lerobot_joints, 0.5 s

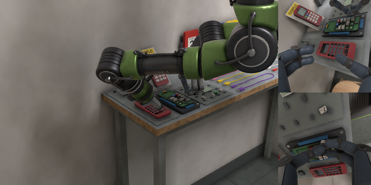R joints -51 -5 91 -39 -65 -103, 383 50 37, 7 10 -99, -97 24 -5, 0, tips 0 -9 130, 12 9 131, -12 8 130. L joints 33 -11 94 32 -110 -45, 397 221 84, 55 -66 -52, -80 -24 -54, 40, tips 0 29 130, 12 -28 131, -12 -28 131. Torso joints 775. Base. Camera -349 811 534, 72 -54 -42, -61 -79 -3
{"right_j1.pos": -50.6, "right_j2.pos": -5.3, "right_j3.pos": 91.5, "right_j4.pos": -39.1, "right_j5.pos": -65.0, "right_j6.pos": -103.1, "right_grip.pos": 0, "right_thumb_x.pos": 0.0, "right_thumb_y.pos": -8.6, "right_thumb_z.pos": 129.8, "right_index_x.pos": 11.5, "right_index_y.pos": 8.8, "right_index_z.pos": 130.9, "right_middle_x.pos": -11.5, "right_middle_y.pos": 7.8, "right_middle_z.pos": 130.2, "left_j1.pos": 33.2, "left_j2.pos": -11.2, "left_j3.pos": 94.1, "left_j4.pos": 32.0, "left_j5.pos": -110.3, "left_j6.pos": -45.2, "left_grip.pos": 32, "left_thumb_x.pos": 0.0, "left_thumb_y.pos": 29.4, "left_thumb_z.pos": 129.9, "left_index_x.pos": 11.5, "left_index_y.pos": -28.3, "left_index_z.pos": 130.8, "left_middle_x.pos": -11.5, "left_middle_y.pos": -27.8, "left_middle_z.pos": 130.8, "t1.pos": 775.0, "forward.pos": 0.0, "left.pos": 0.0, "turn_left.pos": 0.0}

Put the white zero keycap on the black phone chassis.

{"right_j1.pos": -56.3, "right_j2.pos": -0.7, "right_j3.pos": 86.0, "right_j4.pos": -41.6, "right_j5.pos": -69.7, "right_j6.pos": -99.2, "right_grip.pos": 0, "right_thumb_x.pos": 0.0, "right_thumb_y.pos": -6.6, "right_thumb_z.pos": 128.5, "right_index_x.pos": 11.5, "right_index_y.pos": 6.8, "right_index_z.pos": 129.9, "right_middle_x.pos": -11.5, "right_middle_y.pos": 7.9, "right_middle_z.pos": 130.2, "left_j1.pos": 33.2, "left_j2.pos": -11.2, "left_j3.pos": 94.1, "left_j4.pos": 32.0, "left_j5.pos": -110.3, "left_j6.pos": -45.2, "left_grip.pos": 32, "left_thumb_x.pos": 0.0, "left_thumb_y.pos": 29.7, "left_thumb_z.pos": 130.0, "left_index_x.pos": 11.5, "left_index_y.pos": -28.4, "left_index_z.pos": 130.8, "left_middle_x.pos": -11.5, "left_middle_y.pos": -27.6, "left_middle_z.pos": 131.1, "t1.pos": 775.0, "forward.pos": 0.0, "left.pos": -0.1, "turn_left.pos": 0.0}
